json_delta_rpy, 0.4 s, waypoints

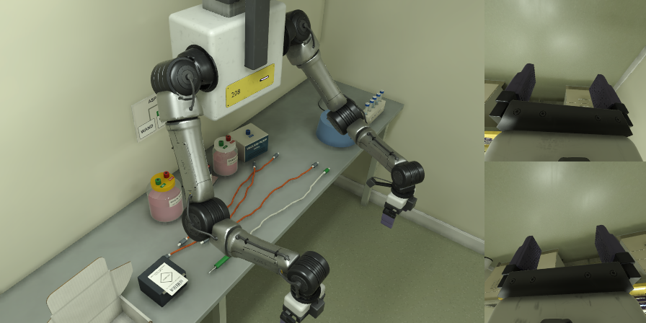R 557 -307 1109, 0 0 -100, 1 100 0, 94. L 529 239 1045, 0 0 -100, -2 100 0, 94. Base. Camera 863 -844 2086, -54 56 -63, 72 69 1

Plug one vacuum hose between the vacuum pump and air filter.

{"right": {"position": {"x": -60.9, "y": 2.9, "z": -20.5}, "rotation": {"roll": -0.6, "pitch": -0.6, "yaw": -11.1}, "grip": 0.57}, "left": {"position": {"x": -69.1, "y": 7.4, "z": -14.8}, "rotation": {"roll": 0.9, "pitch": -0.4, "yaw": 13.3}, "grip": 0.57}, "base": {"forward": 0.2, "left": -0.1, "turn_left": 0.0}}
